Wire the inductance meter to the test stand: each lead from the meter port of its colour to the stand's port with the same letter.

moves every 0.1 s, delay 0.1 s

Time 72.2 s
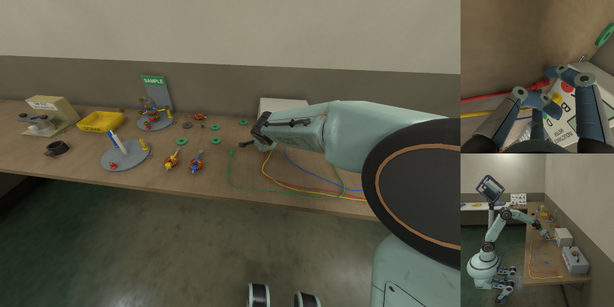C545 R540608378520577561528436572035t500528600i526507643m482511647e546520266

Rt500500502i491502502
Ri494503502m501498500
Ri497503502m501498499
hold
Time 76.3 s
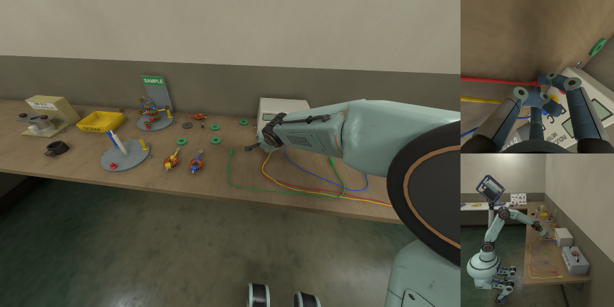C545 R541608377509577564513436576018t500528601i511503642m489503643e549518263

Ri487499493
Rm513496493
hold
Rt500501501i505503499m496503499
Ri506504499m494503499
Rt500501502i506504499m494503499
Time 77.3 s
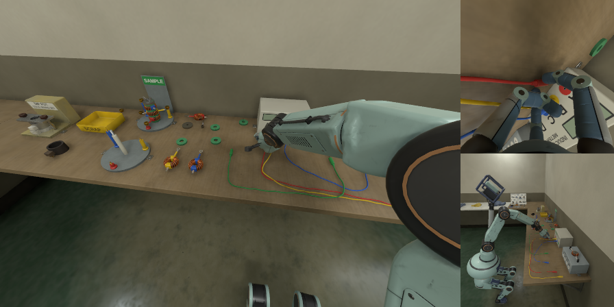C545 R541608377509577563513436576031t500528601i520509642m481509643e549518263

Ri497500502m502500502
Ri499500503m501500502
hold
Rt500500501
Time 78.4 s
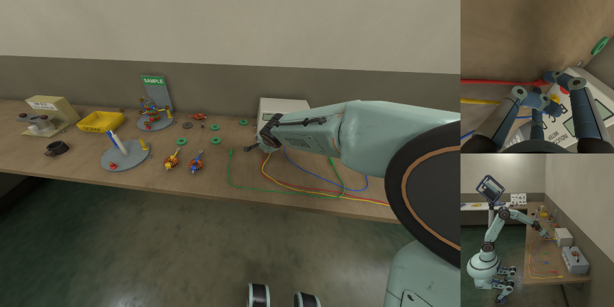C545 R541608376513577563515436575031t500528602i518510647m482510647e548518263

hold
hold
hold
Ri491495498m509495498
Ri487493493m501500500
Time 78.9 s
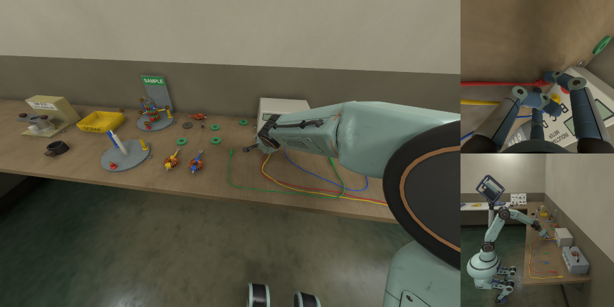C545 R541609376514576563515436575031t500528602i518510647m482510647e548518263

Ri487493493m506496501
Ri487492492m513492493
Ri488493491m513492492
Ri487494491
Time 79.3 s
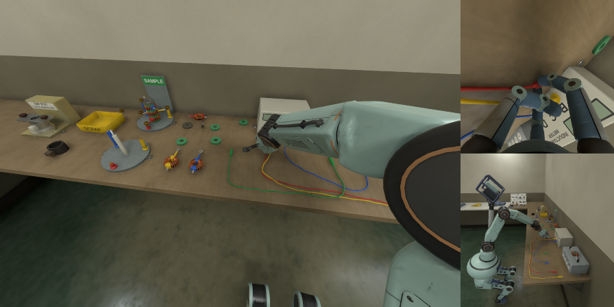C545 R541608376514576563515435575020t500528602i509503642m486508647e548518263

Ri487497492m510495494
hold
Rm511497495
Rt500500497
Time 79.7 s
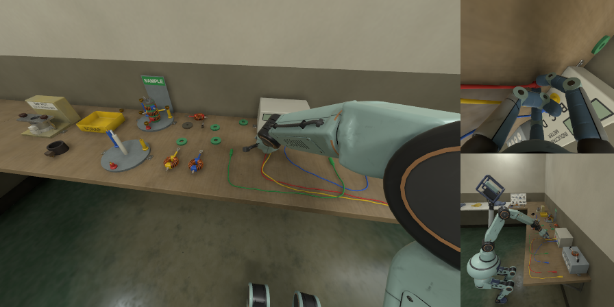C545 R541608376513576563515435575019t500528601i509502641m486506645e548518263

Rt500499497
hold
Ri505503500m494503500
Ri506504499m494503499
Rm494503499
Rt500501501i506503499m493504499
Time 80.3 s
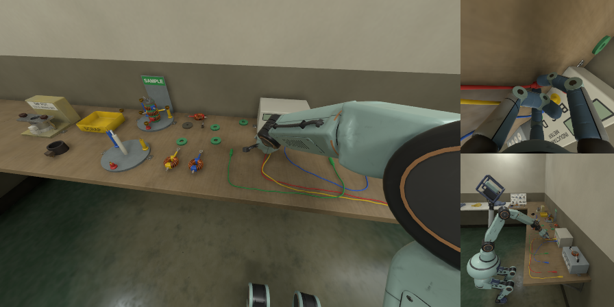C545 R541609376514576563515436575024t500527599i512504640m482509644e548518263

Rt500501502i508505503m498502501
Rt500501502i504504504m501501502
Rt500500502i500502503m504499502
Rt500500501i498501502m503499501
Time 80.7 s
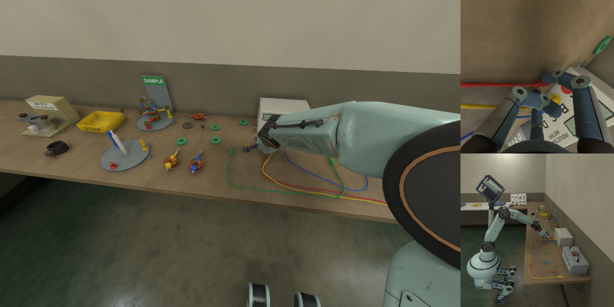C545 R541609376514576563515436575033t500528601i519509643m479511645e548518263

Ri499501503m502500501
hold
hold
hold
hold
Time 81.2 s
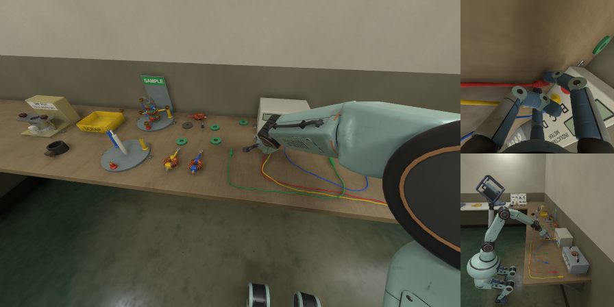C545 R541609376514576563515436575031t500528602i518510646m482511646e548518263

R500499499
R501498498
R501499498
R501501499
hold
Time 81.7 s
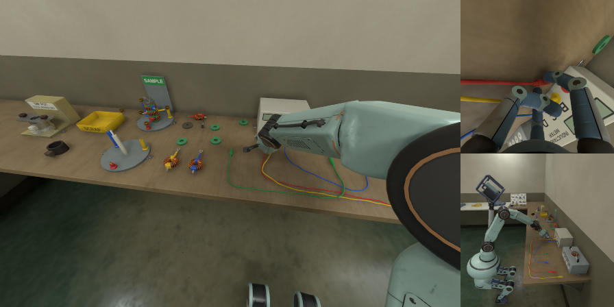C545 R541608375513576563515436575031t500528602i518510646m482511646e548518262

hold
hold
Ri490495497m510494497
Ri487493493m513492493
Ri487493493m513492493
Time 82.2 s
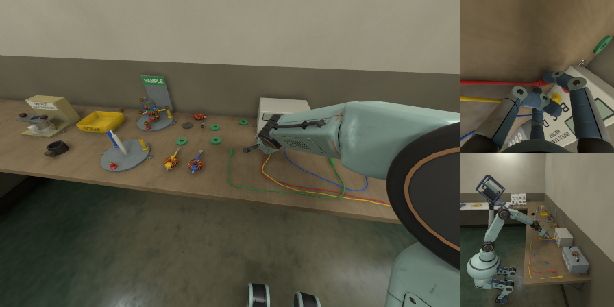C545 R541609375514576563515436575025t500528602i514508645m486509645e548518262

Ri487493492m509494497
Ri487495492m513494492
Ri486496492
Rt500500498
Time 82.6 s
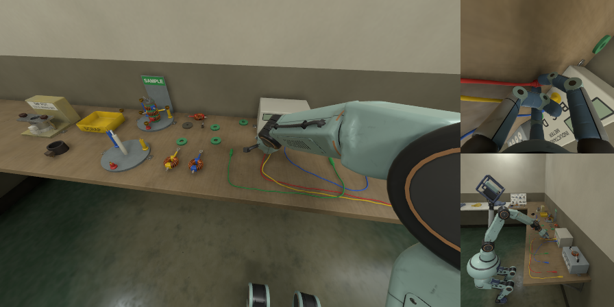C545 R541608376514576563515435575019t500528602i511503642m489504644e548518262

Rt500499497i486498492
hold
Ri487498493
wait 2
R500491499
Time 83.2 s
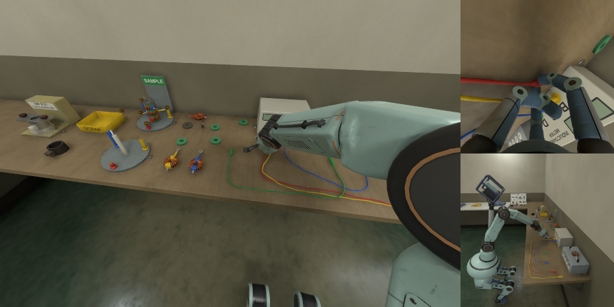C545 R541608376514576563515435575018t500527599i511503642m489504643e548518262

R501479498499499500500
R505469497500497500500
R510466498500496501500
R515473503500497501500
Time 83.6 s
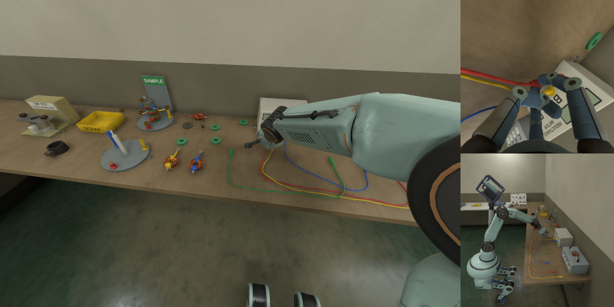C545 R542599375511577563513436575018t500527599i511503642m488502642e550515257

R518484508500498500500
R514496511
R508503510
R504503507
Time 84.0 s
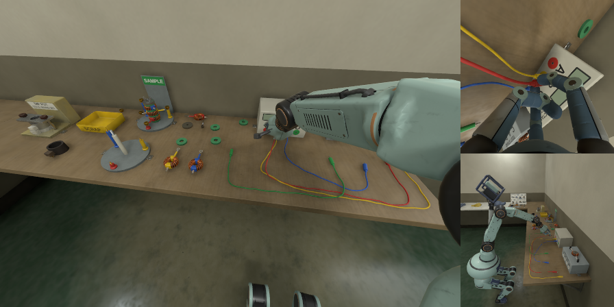C545 R548593378509577563511436576018t500527599i511503642m488502642e551515258

hold
hold
hold
R496504501500499500500t500501503
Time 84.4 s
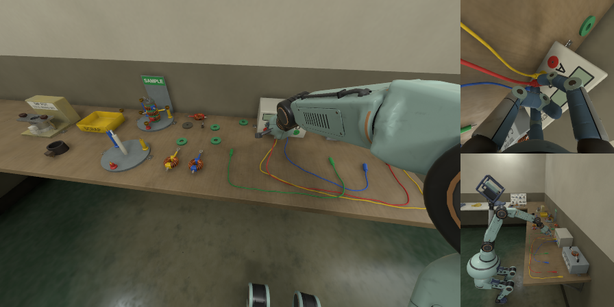C545 R549594379509577563511436576018t500527599i511503642m488502642e551516258

R493508502
R491511503501499500500t500501500
R491512503t500500499
R491512504
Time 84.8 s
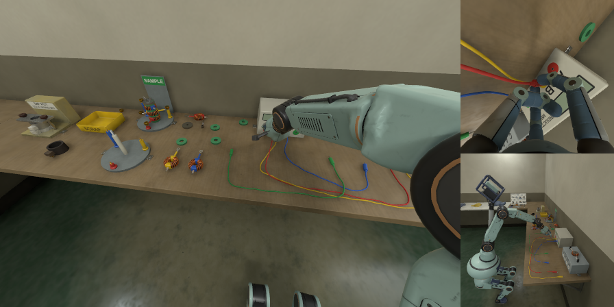C545 R546598380509576564510435575018t500528601i511503642m488502642e550517261

R491512505500499501500
R493509505
R496506505
R497504505
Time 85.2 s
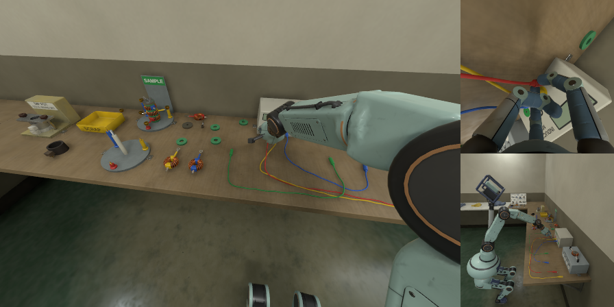C545 R543602382507576564510435576018t500528601i511503642m488502642e549519264

R499502505
R500500506
R501500507
R501500507
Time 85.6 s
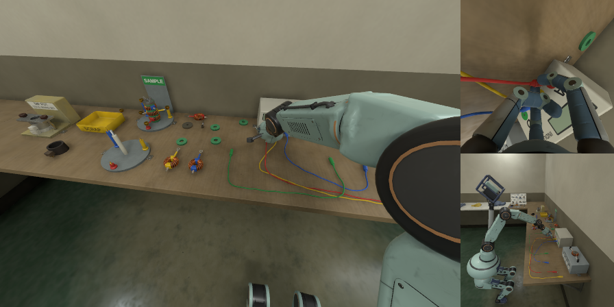C545 R543602385507576564510435576018t500528601i511503642m488502642e549520266

R501500507
R501500506
R501499505
R501499503
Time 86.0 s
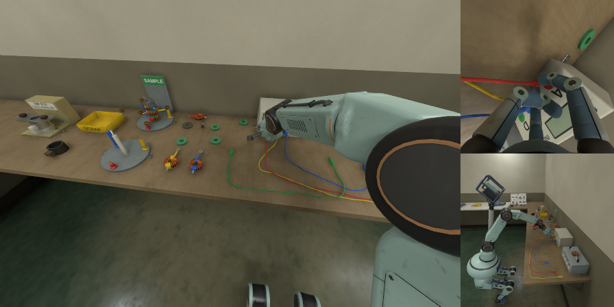C545 R543602387507576564510435576018t500528601i511502642m488502642e549522268

hold
hold
hold
hold
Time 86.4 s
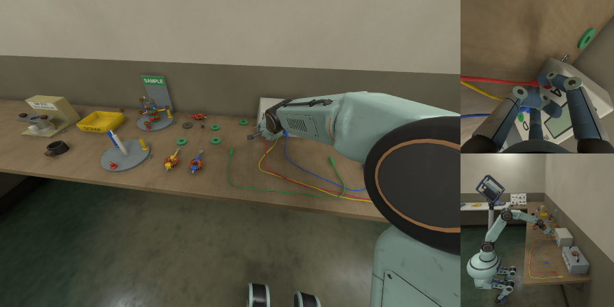C545 R543602388507576564510435576018t500528601i511502641m488501642e549522268

Rt500500502i487497497m514498497
Rt500500501i481494487m519494487
Rt500500499
Rt500500499m519496486
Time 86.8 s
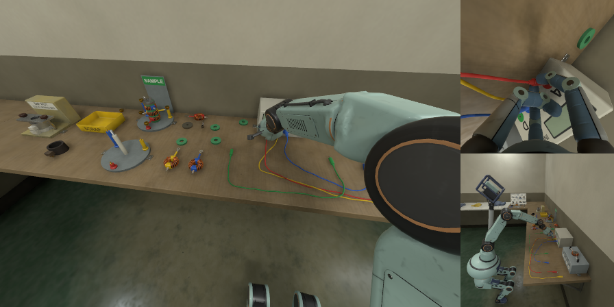C545 R543602388507576564510435576018t500528601i510499641m488498642e549522268

Ri482498488m519499488
Rt500500501
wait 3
R500500502
R500500503
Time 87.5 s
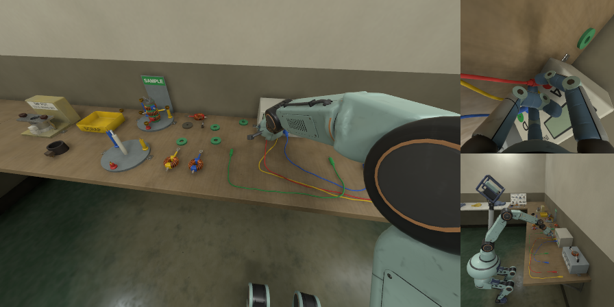C545 R543602388507576564510435576018t500528602i511498640m488497641e549522268

R500500503
hold
hold
hold
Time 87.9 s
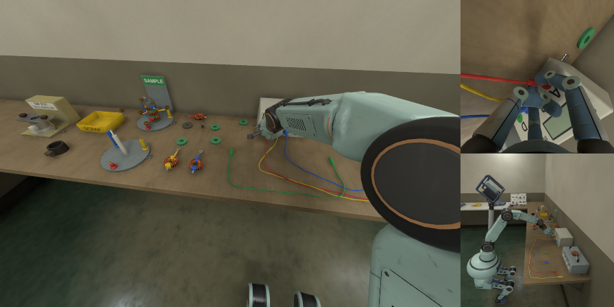C545 R543602389507576564510435576018t500528602i511498640m488497641e549522269

R501499502
R502499504
R501500505
R501500506
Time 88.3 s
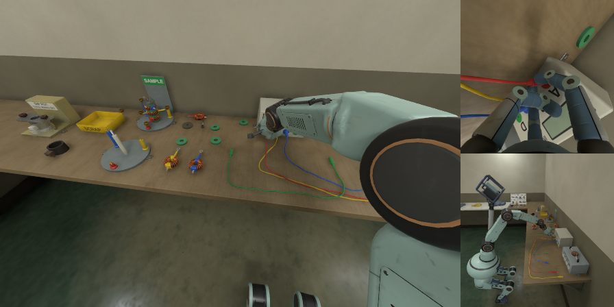C545 R543602390507576564510435576018t500528602i511497640m489497640e549523270

R501499506
R501499505
R501500506
R501500507
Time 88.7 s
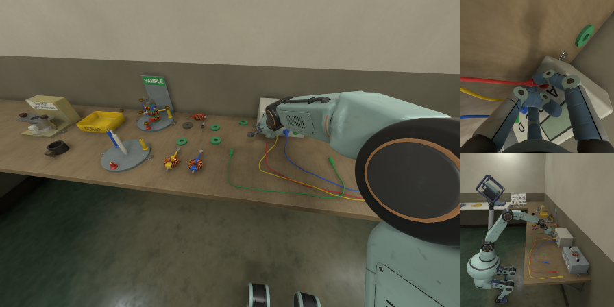C545 R544601391507576564510436576019t500528602i511495639m489495639e549524271

R501500507
R501500507
R501500504
R500501501
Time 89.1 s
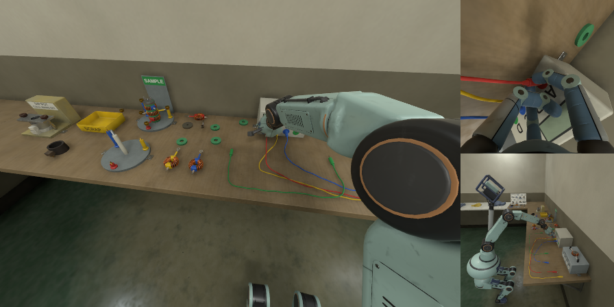C545 R544601392507577564510436576020t500528602i511493638m489493638e549524272

R500501498
R500501496
R500500497
R500500498
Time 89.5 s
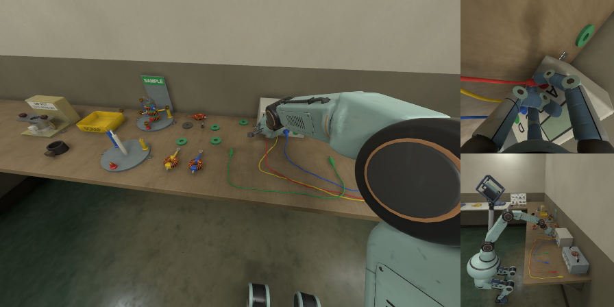C545 R544602391507576564510435576018t500528602i511497640m489496640e549523270

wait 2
Rt500500499i498502499m501502499
Ri509505499m491505499
Rt500500501
Ri509505498m491505498
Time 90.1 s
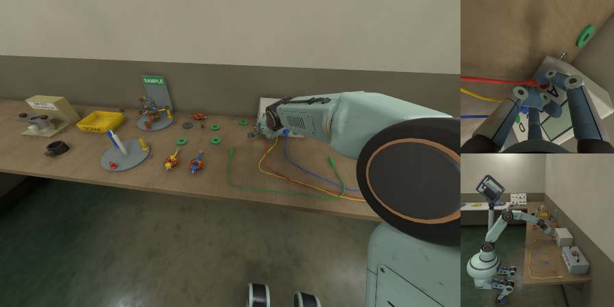C545 R544602391507576564510435576025t500528601i516500639m484500639e549523270

Ri508508504m492508504
Ri501507506m499507506
Ri496505504m504505504
Ri496503504m504503504
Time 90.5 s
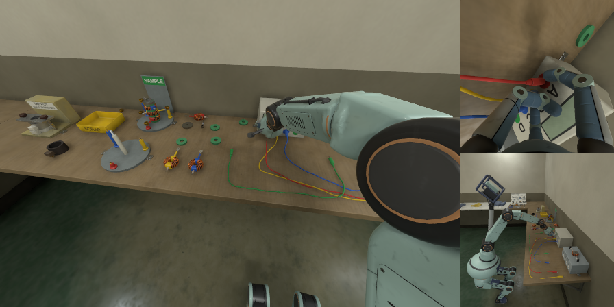C545 R544602391507576564510435576033t500528602i521508644m479508644e549523270

Rt500500499
Ri500501503m501502503
Rt500500499m501501501
hold
R500500499t500499498
R499501495496500500500t500500499
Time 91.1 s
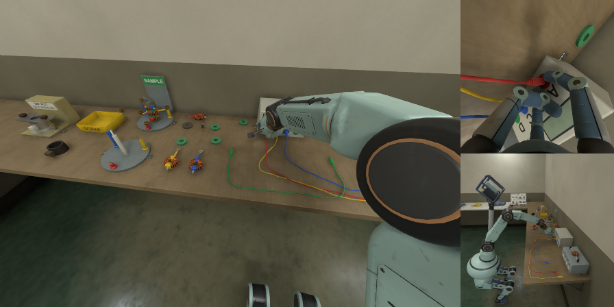C545 R544602390507576564510435576031t500528601i519510647m482510647e549523270

R498502491491501500500
R498502488489501500500
R498502488490500501500t500500501
R498502493494500501500t500500502
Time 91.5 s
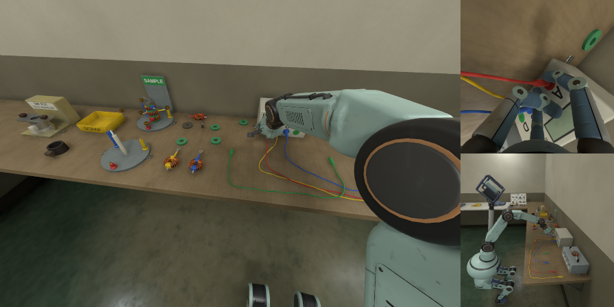C545 R543603386508584554511445583031t500528600i519510647m482510647e549524270

R499501498
hold
hold
Ri495498501m505497501
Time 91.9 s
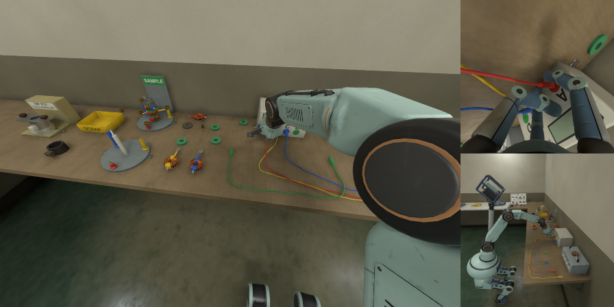C545 R543603385507585551512448585031t500528602i519510647m482510647e549524271

Ri490495495m510494495
Ri490495495m510494495
Ri490494495m510494495
Ri490495494m510495494
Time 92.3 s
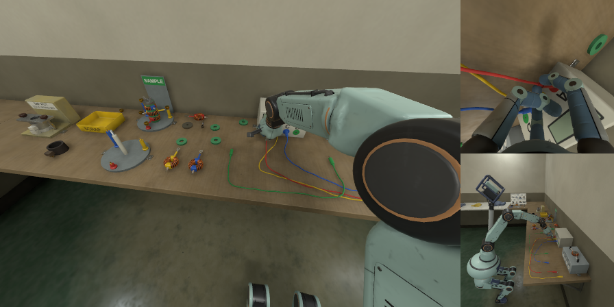C545 R543603385507585551512448585018t500528602i510505643m490505643e549524271

Ri490495494m510496494
Rm510497494
Rt500499498i491497495
Rm509498495
Rt500499498
Rt500500498
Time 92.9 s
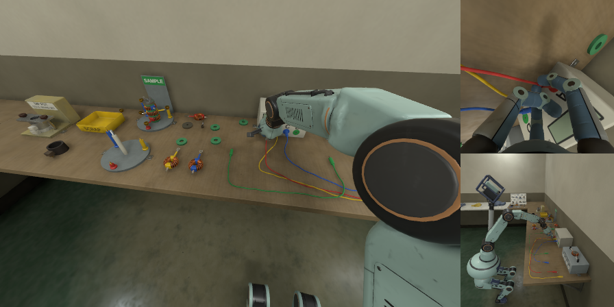C545 R543603385507585552512448585015t500527599i509504643m491504642e549524271

hold
R500500500
R501499504
R502499509
R502499512
R502499514t500500502
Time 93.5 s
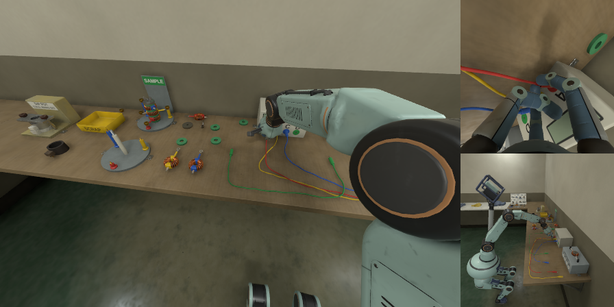C545 R543603387507586551512448585015t500527599i509498641m491498640e549525273

R502500516t500500499i494505499m506505499
R502500515i495506500m505507500
R502500512i493506499m507508500
hold
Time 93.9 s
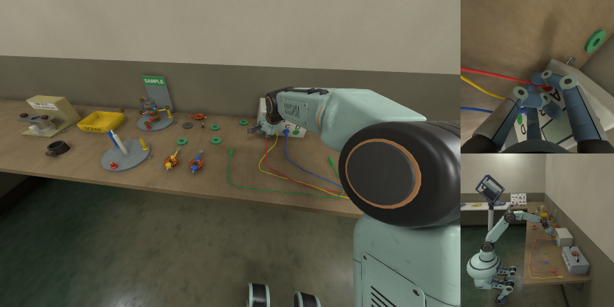C545 R544602391507586551512449585020t500527598i509491638m491490637e548528276

R501502503i493510501
R500502496
R499502492
R499502490t500500502
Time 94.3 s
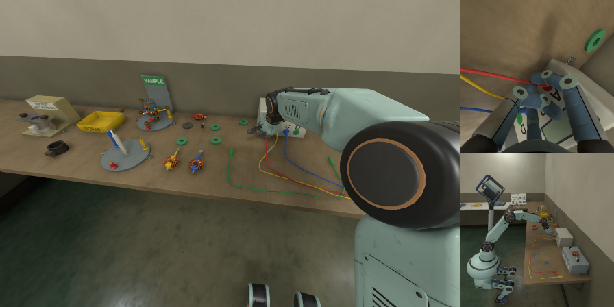C545 R543602389507586551512448585016t500527598i509496640m491496639e549526273

R499501493t500501503i491501497m508502497
Ri491496495m508497495
Rt500500499i491496495m508497496
Ri492498495m507499496
